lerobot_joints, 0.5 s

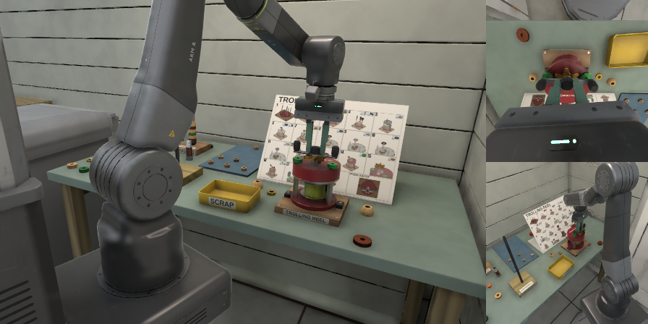R joints 3 27 90 0 63 156, 505 -85 180, 0 0 -100, -37 93 0, 23. Torso joints 362. Base. Camera -208 -483 417, 70 63 -33, 67 -74 2
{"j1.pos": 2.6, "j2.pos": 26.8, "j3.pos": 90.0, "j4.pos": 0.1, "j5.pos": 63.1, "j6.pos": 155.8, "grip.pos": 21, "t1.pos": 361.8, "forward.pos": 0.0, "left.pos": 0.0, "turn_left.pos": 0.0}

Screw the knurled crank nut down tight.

{"j1.pos": 2.6, "j2.pos": 26.8, "j3.pos": 90.1, "j4.pos": 0.1, "j5.pos": 63.1, "j6.pos": 167.2, "grip.pos": 35, "t1.pos": 361.8, "forward.pos": -0.1, "left.pos": 0.0, "turn_left.pos": 0.0}
